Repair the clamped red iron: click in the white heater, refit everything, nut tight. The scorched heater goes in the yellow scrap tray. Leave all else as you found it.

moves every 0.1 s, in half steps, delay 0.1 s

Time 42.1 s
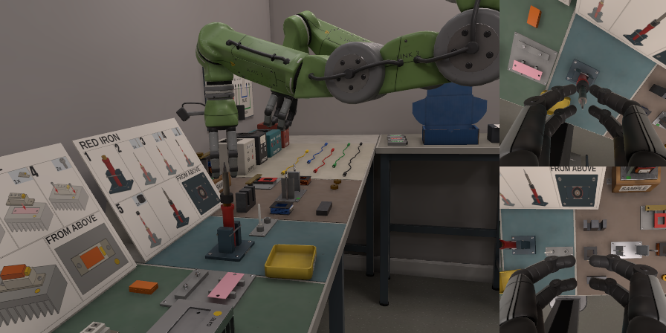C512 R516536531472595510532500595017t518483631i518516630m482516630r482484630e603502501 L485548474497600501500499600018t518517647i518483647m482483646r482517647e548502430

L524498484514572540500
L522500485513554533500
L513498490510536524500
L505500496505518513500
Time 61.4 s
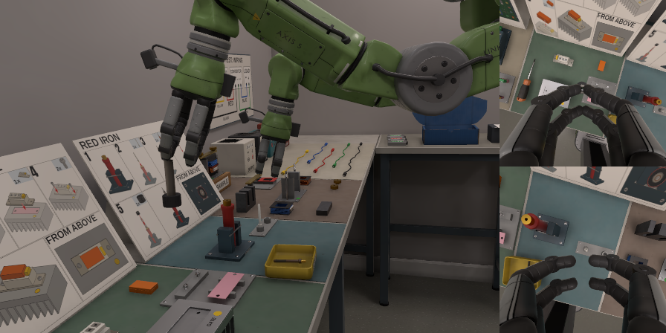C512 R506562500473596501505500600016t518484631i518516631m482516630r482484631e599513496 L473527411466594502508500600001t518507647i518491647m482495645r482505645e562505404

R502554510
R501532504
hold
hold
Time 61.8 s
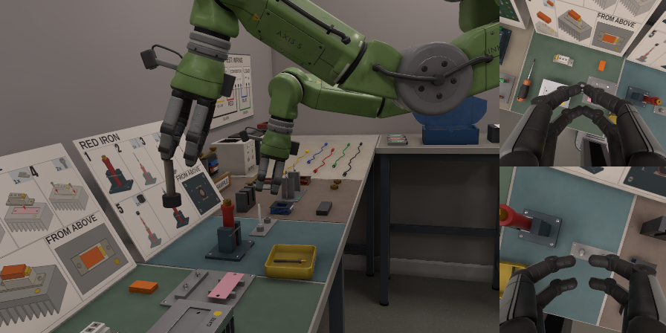C512 R506569501473596501505500600016t518484631i518516631m482516630r482484631e600515497 L473527411466594503508500600001t518507647i518491647m482495645r482505645e562505404

hold
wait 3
R502518499
R499538498
R499548498
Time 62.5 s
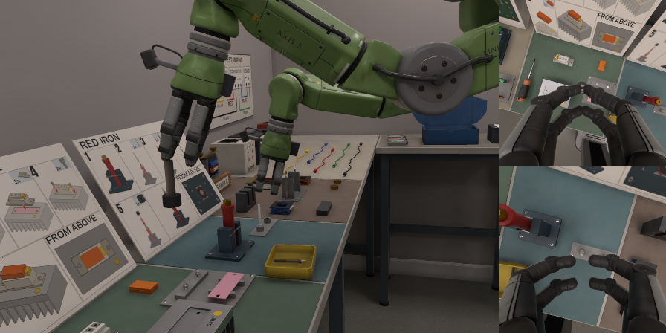C512 R506570501473596502505500600016t518484631i518516631m482516630r482484631e600516497 L473527411466594503508500600001t518507647i518491647m482495645r482505645e562505404

R500546500
R500544500
R502542499
R502538499
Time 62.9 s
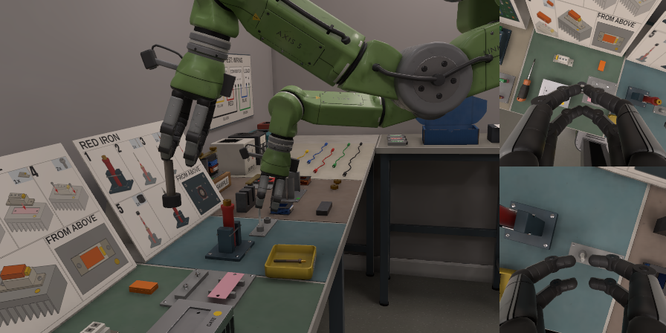C512 R505581501473596501505500600016t518484631i518516631m482516630r482484631e599518497 L473527411466594502508500600001t518507647i518491647m482495645r482505645e562505404

R502536499
R503534501
R503530501
R503518501
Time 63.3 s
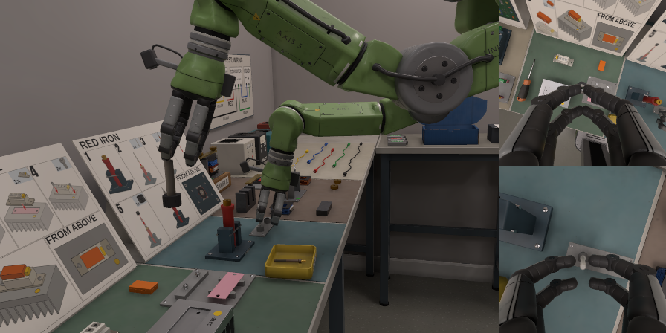C512 R505588500473596502505500600016t518484631i518516631m482516630r482484631e599520497 L473527411466594503508500600001t518507647i518491647m482495645r482505645e562505404

hold
hold
hold
hold
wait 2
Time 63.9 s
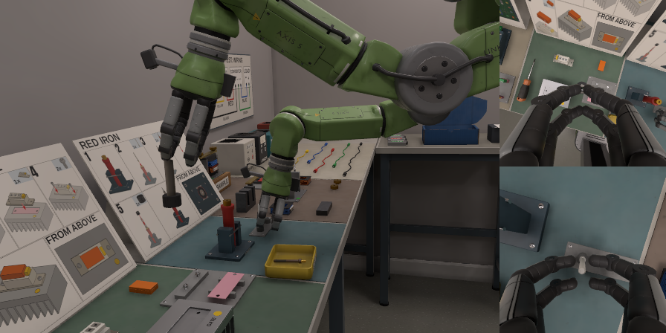C512 R505591501473596501505500600016t518484631i518516631m482516630r482484631e599521497 L473527411466594503508500600001t518507647i518491647m482495645r482505645e562505404

R503496501
hold
hold
R502500499
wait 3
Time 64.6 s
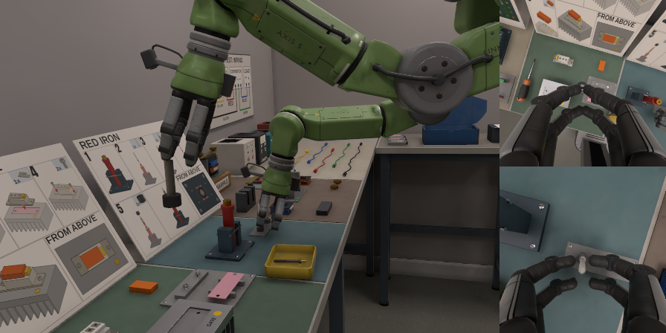C512 R505591501473596502505500600016t518484631i518516631m482516630r482484631e599521497 L473527411466594503508500600001t518507647i518491647m482495645r482505645e562505404

Rt500506500i500495500m500495500r500505500
hold
Ri500495500m500495500r500505500
Rt500504500i500495500m500495500r500505500
Rt500503500i500495500m500495500r500505500
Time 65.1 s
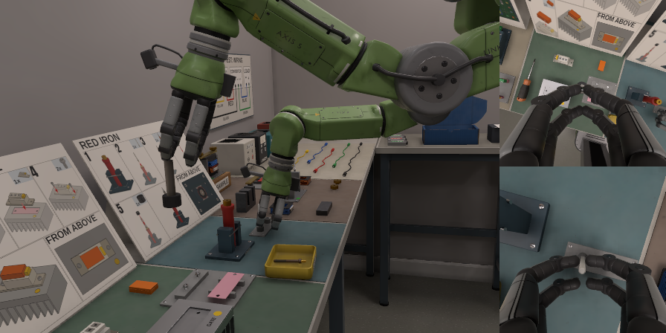C512 R505591501473596501505500600006t518489631i518511631m482511630r482489631e599521497 L473527411466594503508500600001t518507647i518491647m482495645r482505645e562505404

Rt500504500i500498500m500495500r500505500
Rt500498499i500500499m500495500r500505500
Rt500505495i500490493m500492494r500508494
Rt500511491i500480486m500484487r500517487
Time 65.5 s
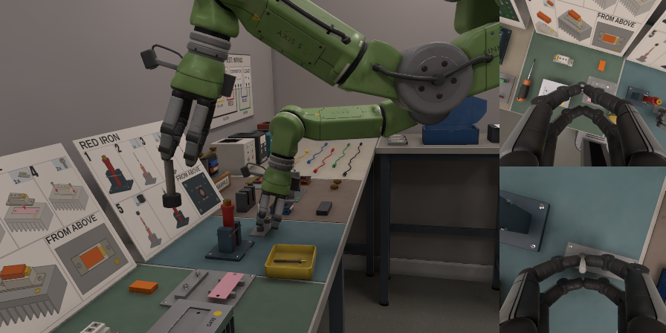C512 R505591501473596502505500600004t518490631i518510631m482507631r482493631e599521497 L473527411466594503508500600001t518507647i518491647m482495645r482505645e562505404

Rt500517488i500475481m500478481r500522480
Ri500477483m500479484r500521483
Ri500476482r500521483
hold
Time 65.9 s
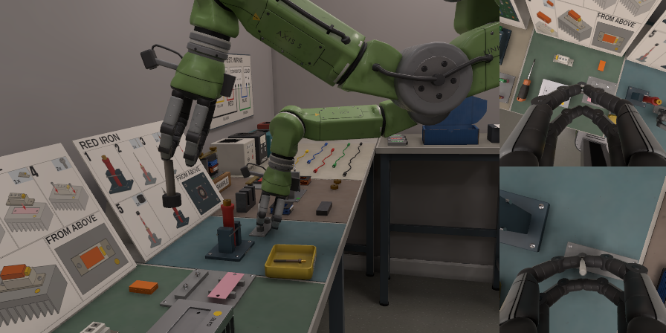C512 R505591501473596501505500600001t518492630i518508630m482505628r482495629e599521497 L473527411466594502508500600001t518507647i518491647m482495645r482505645e562505404

hold
R503488501
R503474501
R502464499500498500500
R501458497
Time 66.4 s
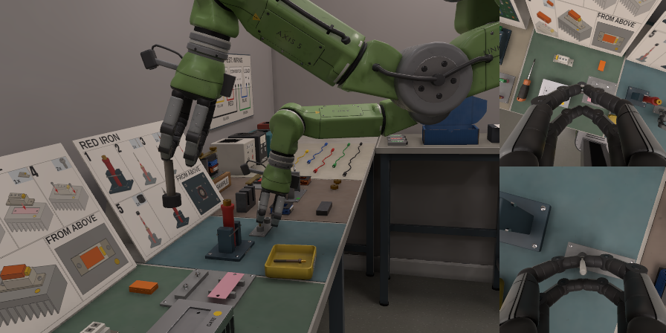C512 R505588501473596502505500600000t518492630i518508630m482505628r482495629e599521497 L473527411466594502508500600001t518507647i518491647m482495645r482505645e562505404

R498438494500498500500
R495420493500498500500
R494410491500496500500
R493410488500494500500
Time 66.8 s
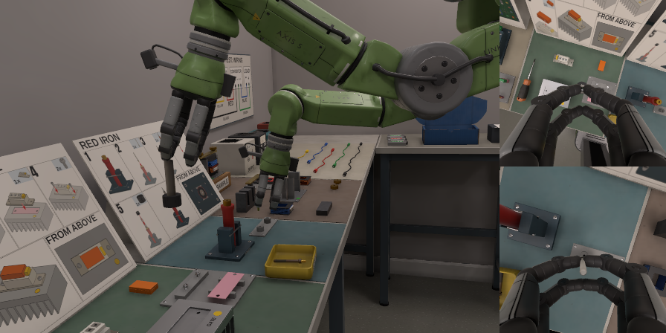C512 R505576500473596501503500600000t518492630i518508630m482505628r482495629e599518497 L473527411466594502508500600001t518507647i518491647m482495645r482505645e562505404

R485420474499492498500
R475434458499490498500
R462458444500488500500
R458480437500488500500
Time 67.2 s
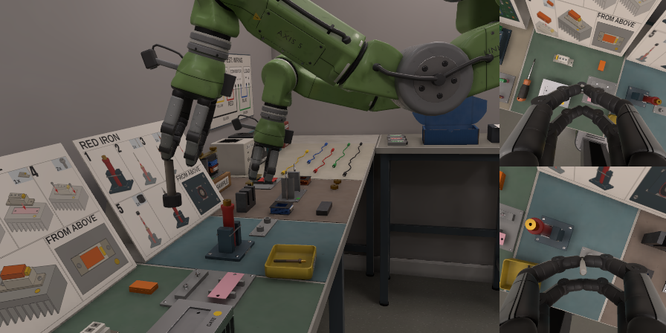C512 R500559493473596499497500600000t518492630i518508630m482505628r482495629e592511495 L473527411466594502508500600001t518507647i518491647m482495645r482505645e562505404

R456494434500488500500
R459498437500488500500
R465504445498488501500
R474510457498490501500
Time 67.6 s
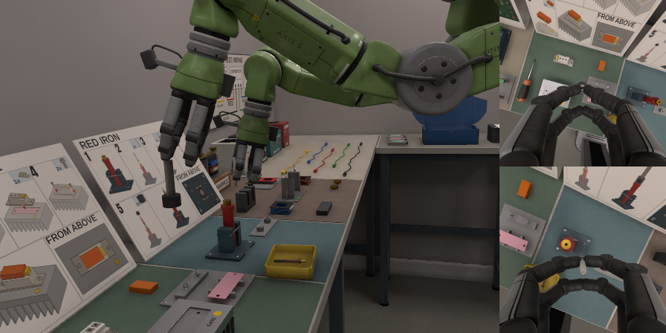C512 R492558481474596498489499599000t518492630i518508630m482505628r482495629e584509492 L473527411466594502508500600001t518507647i518491647m482495645r482505645e562505404

R486518476
R497522493
hold
R503504503
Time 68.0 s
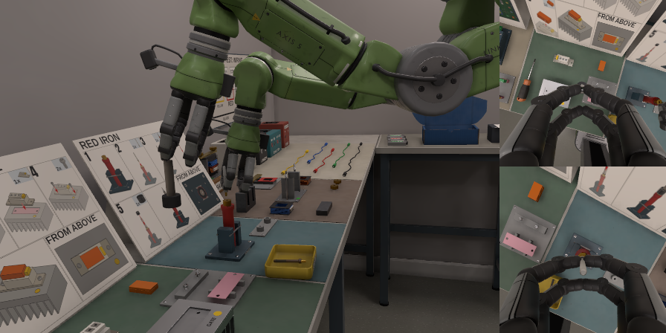C512 R488561475474597496485500599000t518492630i518508630m482505628r482495629e580509490 L473527411466594503508500600001t518507647i518491647m482495645r482505645e563505404

hold
hold
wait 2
R503498503
R503500503
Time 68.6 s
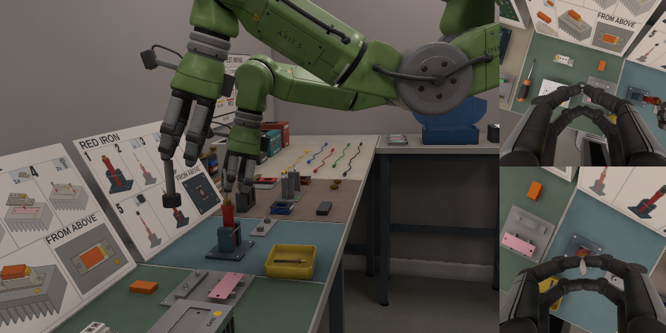C512 R488562475474596496485500599000t518492630i518508630m482505628r482495629e580509490 L473527411466594503508500600001t518507647i518491647m482495645r482505645e562505404

R503502503
R503506501
R503508501
R503510501
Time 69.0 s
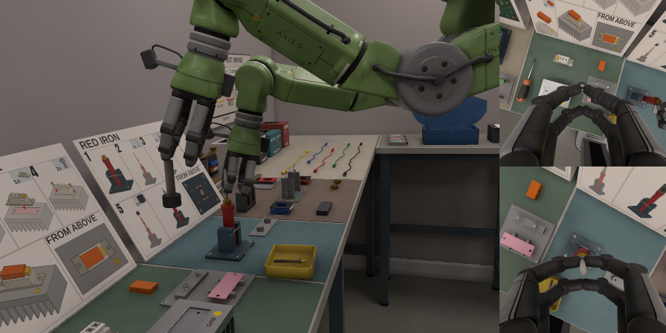C512 R488563475474596496485500599000t518492630i518508630m482505628r482495629e580510490 L473527411466594503508500600001t518507647i518491647m482495645r482505645e562505404

R503510501
R503510501
hold
hold
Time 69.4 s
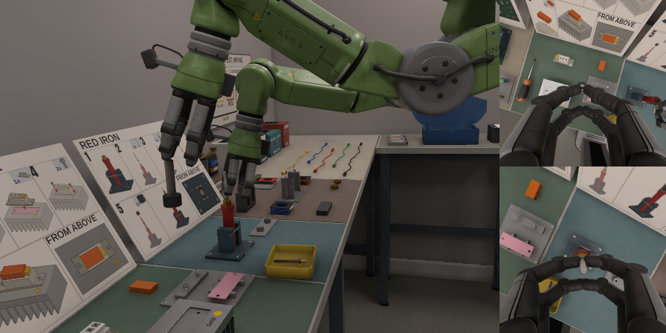C512 R488564475473596496485500599001t518492630i518508630m482505628r482495629e581510490 L473527411466594503508500600001t518507647i518491647m482495645r482505645e562505404

R503516501
R505522502
R505528502
R505532502t500515490
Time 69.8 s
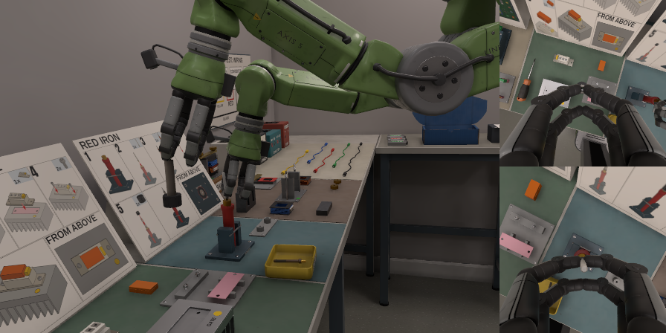C512 R488565475473596496485500599001t518492629i518509630m482505628r482495629e581511490 L473527411466594503508500600001t518507647i518491647m482495645r482505645e562505404

R505538502
R505536502
R505536502
R506534504
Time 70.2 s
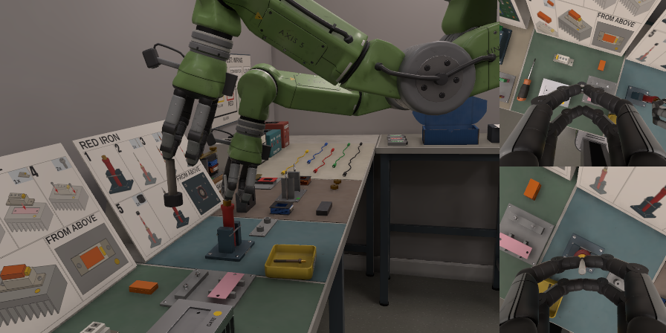C512 R488566475471596496485500599002t518491628i518509628m482505628r482495629e581512490 L474527411465594503508500600001t518507647i518491647m482495645r482505645e562505404

R506524504
R506514504
R505508502
R505502502
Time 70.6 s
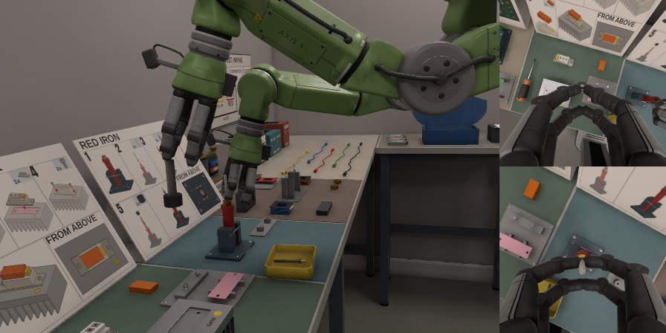C512 R488566475472596496485500599002t518492628i518509628m482505628r482495629e581512490 L473527411466594503508500600001t518507647i518491647m482495645r482505645e562505404

hold
hold
hold
Rt501516489
R503504503
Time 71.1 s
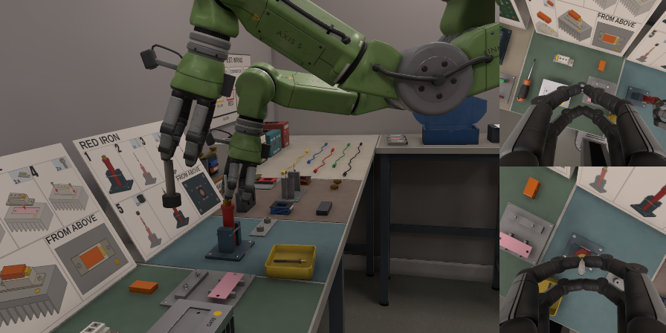C512 R488566475473596496485500599001t518491629i518508630m482505628r482495629e581511490 L473527411466594503508500600001t518507647i518491647m482495645r482505645e562505404

R503500503
R503494501
R503494501500500500500
hold
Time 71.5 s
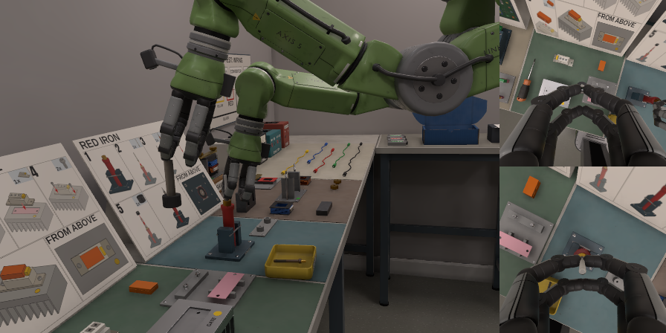C512 R488565475474596496485500599000t519492630i518508630m482505628r482495629e581511490 L473527411466594503508500600001t518507647i518491647m482495645r482505645e562505404

hold
R503498501t499512492i500480487m500484489r500517489
Rt500504498i500493496m500494497r500506497
R503500501t500499500i500501500m500500501r500500501
Rt500499500m500501500r500499500
Rt500498499i500502499m500502499r500498499
R503496501t500498500i500502500m500502499r500498499
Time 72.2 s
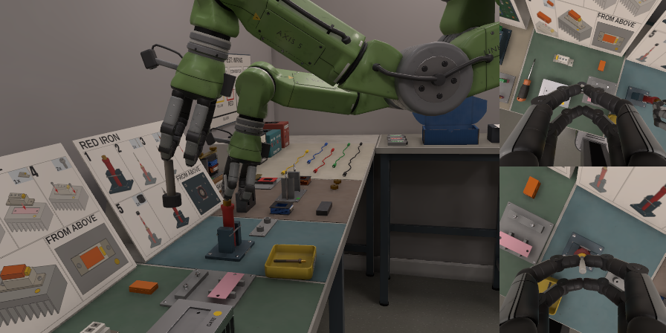C512 R488565475473596496485500599004t519490630i518510631m482507630r482493630e581511490 L473527411466594503508500600001t518507647i518491647m482495645r482505645e562505404

R503478501t500494500i500506500m500506500r500493500
R503454501t500489501i500511500m500512501r500488501
R503436501t500485501i500515500m500517501r500483501
R503430503t500485501i500516500m500518501r500483501 L504498505
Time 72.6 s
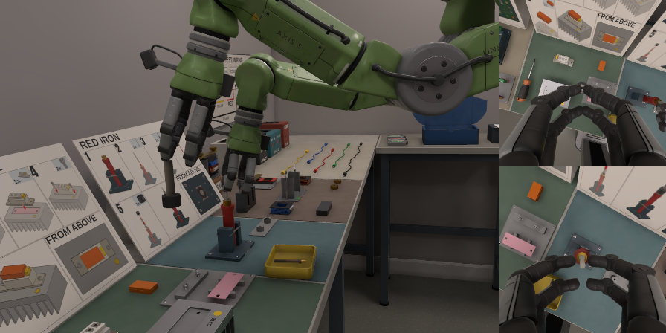C512 R488559475473596496485500599020t519482631i518517630m482515629r482485630e581510490 L473527411466594503508500600001t518507647i518491647m482495645r482505645e562505404

R511430517500504500500m500513501 L507498523500506500500
R521438537500510500500r500493500 L511498548500512500500
R535456561500516500500 L515498576500518500500
R545472581500520500500t499500499 L520498591500522500500
